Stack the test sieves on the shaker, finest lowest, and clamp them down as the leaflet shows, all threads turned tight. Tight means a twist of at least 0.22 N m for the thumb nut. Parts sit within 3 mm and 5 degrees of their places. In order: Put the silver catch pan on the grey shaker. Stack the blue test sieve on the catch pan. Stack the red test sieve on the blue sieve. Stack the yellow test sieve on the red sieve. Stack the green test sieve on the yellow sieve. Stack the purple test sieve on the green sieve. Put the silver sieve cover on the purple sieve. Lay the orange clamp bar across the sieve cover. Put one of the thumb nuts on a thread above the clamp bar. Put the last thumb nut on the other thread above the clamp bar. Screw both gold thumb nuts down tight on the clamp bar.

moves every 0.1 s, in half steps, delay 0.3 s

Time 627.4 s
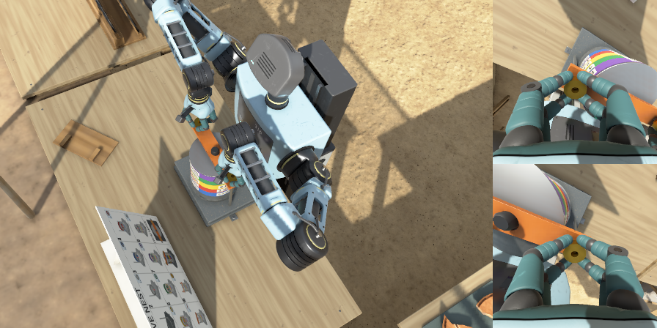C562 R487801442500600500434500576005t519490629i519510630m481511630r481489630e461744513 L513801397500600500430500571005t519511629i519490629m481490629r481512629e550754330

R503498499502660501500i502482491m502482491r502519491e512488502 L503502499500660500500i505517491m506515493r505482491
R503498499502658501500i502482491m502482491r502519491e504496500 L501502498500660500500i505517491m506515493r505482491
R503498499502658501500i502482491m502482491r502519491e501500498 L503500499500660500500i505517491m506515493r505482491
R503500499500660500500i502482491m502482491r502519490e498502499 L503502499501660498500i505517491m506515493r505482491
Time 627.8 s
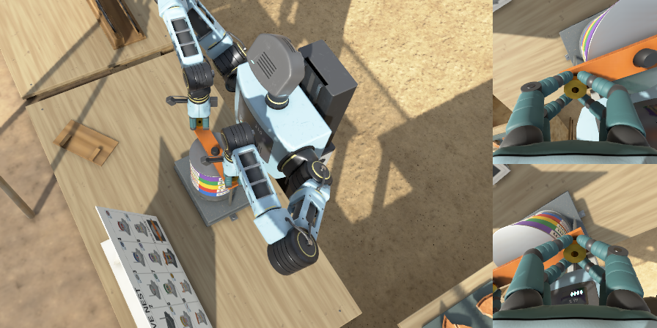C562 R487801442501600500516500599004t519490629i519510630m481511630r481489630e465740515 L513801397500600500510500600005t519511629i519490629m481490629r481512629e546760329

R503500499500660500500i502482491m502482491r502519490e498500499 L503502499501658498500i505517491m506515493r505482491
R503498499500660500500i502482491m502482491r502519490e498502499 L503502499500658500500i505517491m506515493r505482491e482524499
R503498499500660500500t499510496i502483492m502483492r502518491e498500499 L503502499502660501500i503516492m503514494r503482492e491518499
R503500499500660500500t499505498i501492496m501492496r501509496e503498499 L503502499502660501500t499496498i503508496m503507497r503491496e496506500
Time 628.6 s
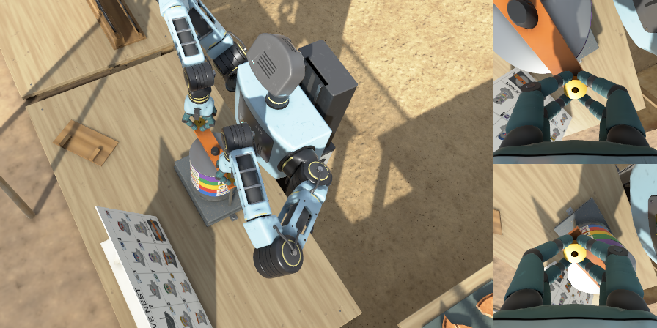C562 R487801442500600499594500467006t519489630i519512630m481512630r481488630e466739515 L513801397500600500596500473007t519511629i519488629m481489629r481512630e539768328

R502500501500514500500t499491501i500510501m500509501r500492501 Lt499509501i500493501m500491501r500508501
Rt499491501i500509501r500492501 L502500501t499509502i500492501m500491502r500506501
Rt499497501i500504501m500503501r500496501 Lt500504501i500494501m500495501
Rr500499500 Li500498501m500498501
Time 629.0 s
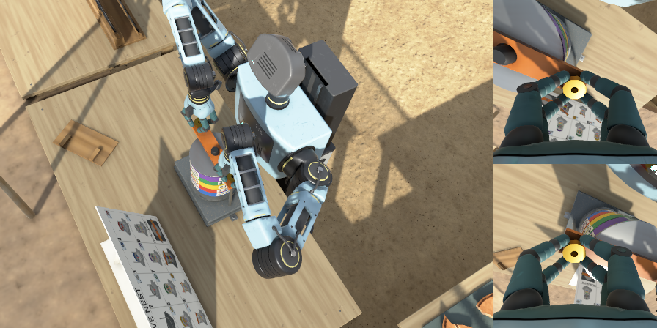C562 R487801442500600500577500436021t519482630i519518630m481518630r481482630e468738515 L513802397500600500581500441019t519518630i519483630m481483630r481518630e539769329

R502498501500470500500i500499500 L502498501500472500500t500499500
R502498501500424500500i500499500 L502498501500426500500e519476499
R502498501500384500500 L502498501500386500500m500501500
R502500501499360502500 L502498501500362500500
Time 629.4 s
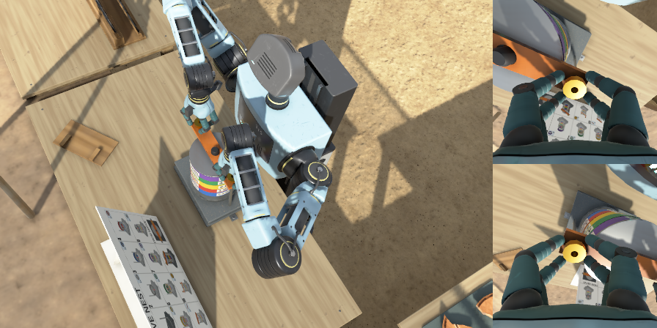C562 R487801442500600500579500438028t518478631i519522631m481521631r481478631e468738515 L513802397500600500582500443028t518522631i519478631m481478631r481521631e539769329

R502500501500352500500e463532488 L503498499500354500500e531462502
R502500501500348500500 L503500499500350500500
R502498501500346500500 L503500499500350500500
R502500501500346500500 L503498499500348500500e531464506
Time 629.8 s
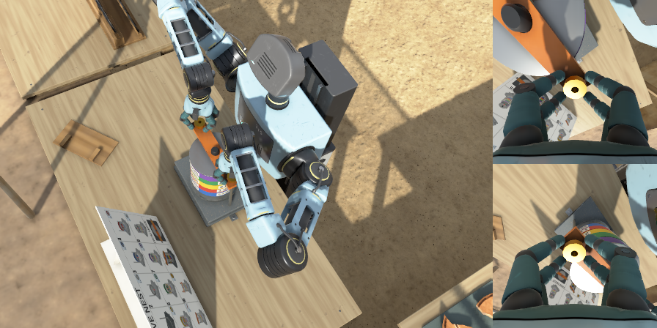C562 R487801442500600500600500502027t518478631i519522631m481521631r481478631e462743514 L513802397500600500600500507027t518522631i519478631m481479631r481521631e543764329

R502500501498346499500 L502498501500350500500
R502500501498346499500e473532487 L502498501500348500500
R502498501500346500500 L502498501498348499500
R502498501499346502500 L504498500498348499500e530464512
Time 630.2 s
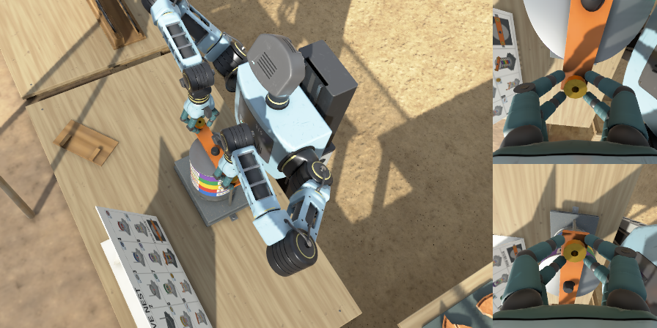C562 R487801442501600500565499576027t518478631i519521631m481521631r481478631e456748511 L513802396500600500563500578027t518522631i519478631m481479631r481521631e548758329

R502498501499346502500 L504498500498350499500
R502500501498346499500e477536484 L503498502499350502500
R503500502500346500500 L503498502499350502500
R502500501500346500500 L503498502500348500500e529466519
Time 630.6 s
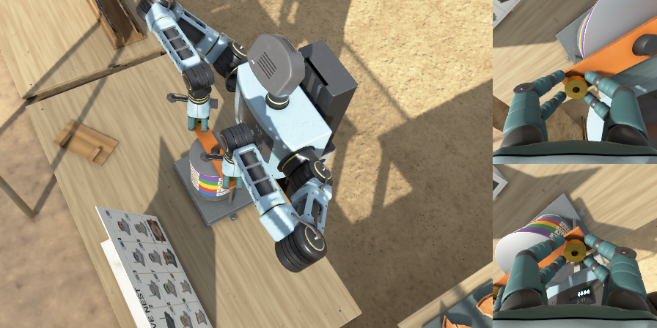C562 R487801442500600500487500599027t518478631i519521631m481521631r481478631e452753509 L513801396501600500485500599027t518522631i519478631m481479631r481521631e552752331

R502500501500346500500 L503498502500348500500
R502500501500346500500e480536479 L502498501498348499500
R502500501500346500500 L501498503498350499500
R502500501500346500500 L501498503500350500500e528462528
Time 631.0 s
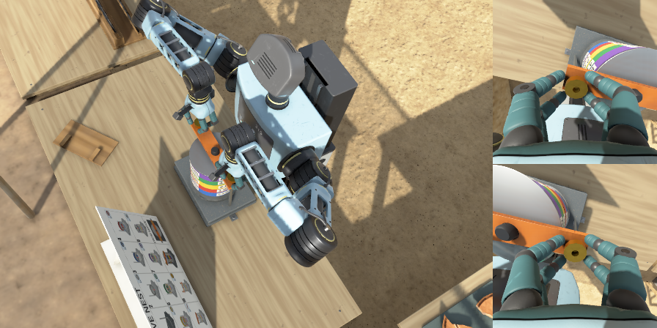C562 R487801442500600500417500556027t518478631i519521631m481521631r481478631e448759506 L513801396500600500417500556027t518522631i519478631m481479631r481521631e557747333

R502498501500346500500 L501498503500348500500
R502498501500346500500e488528484 L501498503500348500500e521476519
R503498502500346500500e494518490 L501498503500348500500e507490508
R502500501500346500500t500501500i500499500m500498500r500501500e498504499 L501498503500350500500i500502500m500501500r500499500e503494506
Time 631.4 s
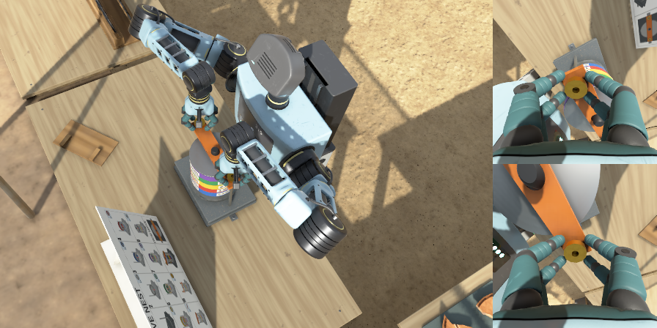C562 R487801442500600500403500475027t518478631i519521631m481521631r481478631e445765502 L513801397500600500403500476027t518522631i519478631m481479631r481521631e561741337

R502500501500346500500t500510500i500490500m500495500r500510500e498506496 L502498501498350499500t500490500i500505500m500505500r500490500e499498502
R502500501500346500500m500495500 L502500501498350499500i500505500e501496505
R502500501500374500500t500505500i500495500m500495500r500505500 L502500501500378500500t500496500i500505500m500505500r500496500
Rt500503500i500496500m500495500r500499500 L502500501500424500500t500499500i500506500m500505500r500501500
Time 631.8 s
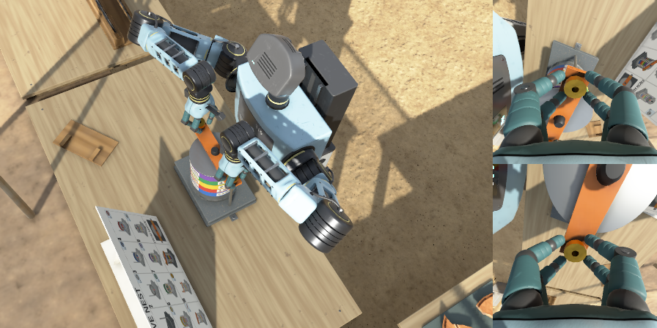C562 R487801442500600500455500411023t518481631i519520631m481520631r481480631e445767501 L513801397500600500452500412024t518520631i519480631m481480631r481520631e563740339

R502500501500492500500t500501500i500499500m500499500r500502500 L503500502500492500500t500501500i500505500m500505500r500503500
R502500501500560500500t500507497i500490496m500491496r500511496e507480511 L503500502500560500500t500496499i500505498m500505498r500494498
R502500501500610500500t500512495i500482492m500483492r500520492 L502500501500610500500t500490496i500512494m500512494r500484494
R502498501500638500500t500510496i500485494m500486494r500515494 L503500499500638500500t500486494i500519490m500519490r500476490
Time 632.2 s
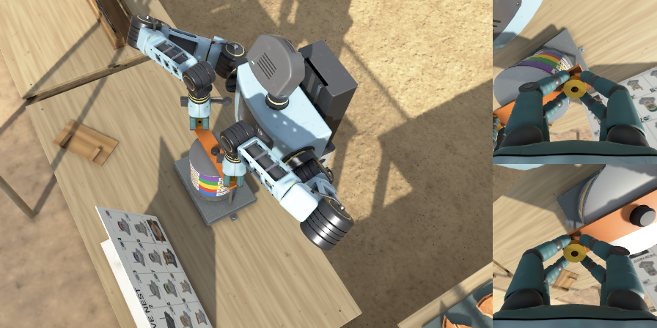C562 R487801442500600500504500400010t518487631i519514631m481515631r481484631e444770499 L513801397500600500499500400013t518515631i519486631m481485631r481516631e563739339

R502498501500648500500t500509496i500485493m500486494r500515493e517462523 L504498500500648500500t500486493i500519490m500519490r500478489
R502498501500650500500t500509495i500484492m500485493r500516492 L504498500500650500500t500488495
R502498501500652500500t499510496i500483492m500484493r500518492e519460523 L504498500500652500500i500517491m500518491r500480490e475534479
R502498501500652500500t499510496 L504498500500652500500
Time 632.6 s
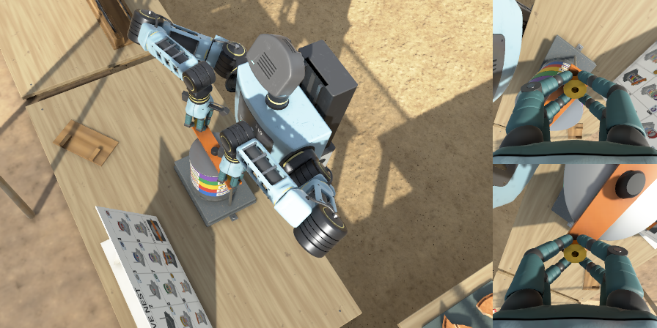C562 R487801442500600500442500418005t519490630i519511630m481513630r481488630e446765502 L513801397500600500439500421005t519510629i519489629m481488630r481512630e559744336

R502496501500652500500t499511496i500481491m500482492r500519491 L504498500500652500500
R503498502500652500500t499511495m500483492e522464522 L504498498500652500500e475534483
R503498502499652502500i500483492m500484493 L504498498502652501500e483526490
R503498502499652502500t499509496i500484493m500486494r500517492 L504498498502652501500
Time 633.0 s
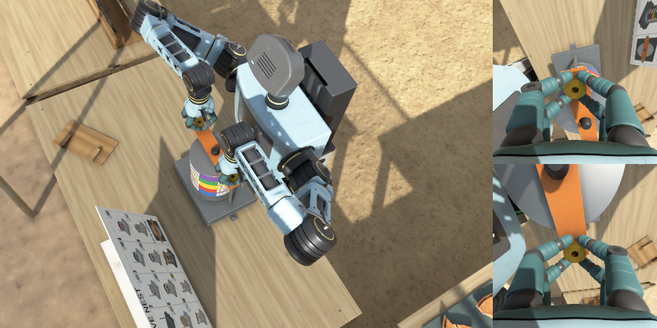C562 R487801442500600500401500487004t519491630i519510630m481512630r481488630e448759506 L513801397500600500400500492004t520510629i519490629m481489629r481512630e554749333

R503498502500652500500i500485493m500487494r500516493 L504498498500652500500
R503498502500652500500t499508496i500486493r500515493e525466517 L504498498500652500500e475532491
R503498502500652500500t499507497m500488495 L503498499500652500500
R504498500502652501500i500487494r500514494e530462515 L503498499500652500500
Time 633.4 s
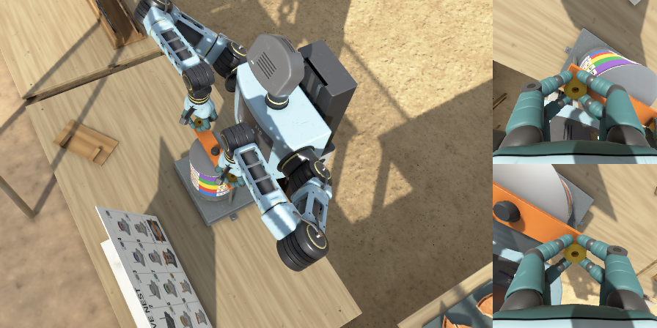C562 R487801442500600500424500565004t519491630i519510630m481512630r481488630e452754509 L513801397500600500427500568004t520509629i519490629m481489629r481512630e551754330

R504498500502652501500t499508497i500486494r500515494 L503498499500652500500
R504498500500652500500 L503498499500652500500e472536493
R504498500500652500500 L503498499502652501500
R504498500500652500500e536464514 L503498499502652501500
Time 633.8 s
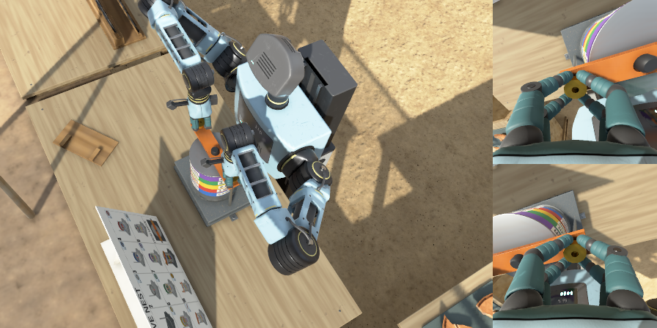C562 R487801442500600500497500600004t519490630i519510630m481512630r481488630e457748511 L513801397500600500501500600004t520509629i519490629m481489629r481512630e546759329

R504498500500652500500 L503498499500652500500e471536497
R504498500500652500500t499507497i501487494m501489495r501514493 L503498499500652500500e475532499
R503498499500652500500i501488494m501490496r501514494e524478507 L503498499500652500500e486516501
R503498499500652500500m501490496r501513494e509492501 L503498499502652501500e493508500
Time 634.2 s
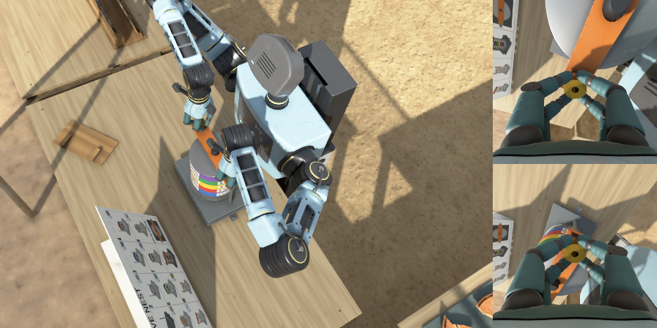C562 R487801442500600500572500570004t519490630i519510630m481512630r481488631e462743514 L513802397500600500575500566004t520509629i519490629m481489629r481512630e542765328

R503498499500652500500m501490496r501513494e503494499 L503498499502652501500e499504502
R503498499500652500500t499506497i501489495m501490496r501513494e503496499 L503498499502652501500e496504500
R503498499500652500500t500503499i500494498m500495498r500506498 L503498499500652500500t499493496i500514493m500514493r500483492
R503498499501652498500t500499500i500501500m500501500r500499500 L503498499500652500500t499501499i500504498m500504498r500494497e479524504
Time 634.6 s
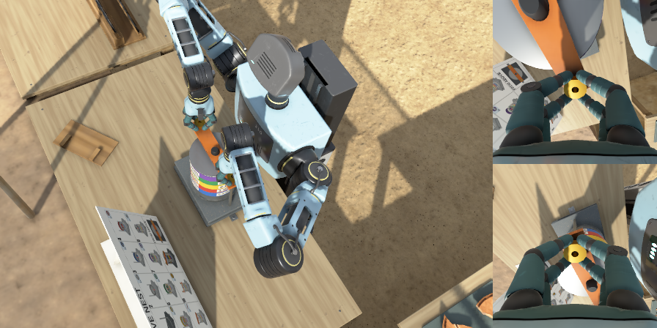C562 R487802442500600499600500494004t519490630i519511630m481513630r481488631e465740515 L513802397500600500599500489004t520509629i519489629m481489629r481511630e540768328

R503498499501624498500t500498500i500502500m500502500r500498500 L503498499500624500500t499510501i500493501m500493501r500506500
R503498499500580500500t500496500i500504500m500504500r500496500 L502498501500578500500t499511502i500490502m500490502r500510501
Rt500491500i500509500m500508500r500492500 L502498501500538500500t499511502i500489501m500490501r500510501
Rt499490500i500510500m500510500r500491500 Li500491501m500491501
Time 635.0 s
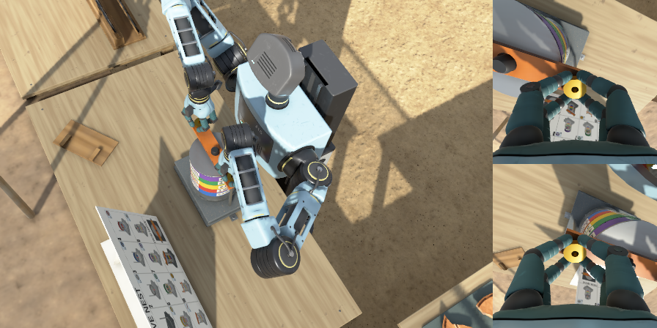C562 R487801442500600500565500424008t519488630i519512631m481514630r481486631e468737515 L513802397500600500561500421009t520512629i519487630m481487630r481513630e537771329

Rt499491500i500508500m500505500r500492499 Lt500502500i500497500m500497500r500503500
Rt499497501i500503500m500501500r500498500
Lt500499500i500502500m500501500
R502500501500470500500 L503500499500468500500m500501500
